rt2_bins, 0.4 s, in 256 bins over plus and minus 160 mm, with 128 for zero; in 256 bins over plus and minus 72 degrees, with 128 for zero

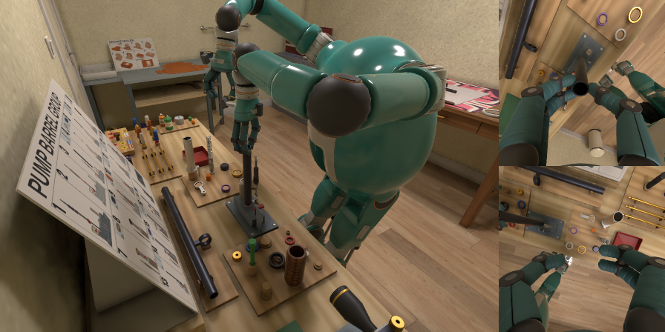R 445 -108 334, 21 16 -97, 58 -82 -1, 44, tips 0 -31 129, 12 30 131, -12 30 131. L 399 91 258, 1 -1 -100, -69 -72 0, 14, tips 0 16 145, 12 -17 146, -12 -14 145. Base. Camera 542 733 617, -19 -82 -54, -97 23 -1

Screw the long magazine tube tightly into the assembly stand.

0 128 128 128 128 128 128 165 128 128 128 128 128 128 128 128 128 128 129 128 129 128 43 254 128 128 128 128 129 128 128 128 128 128 128 128
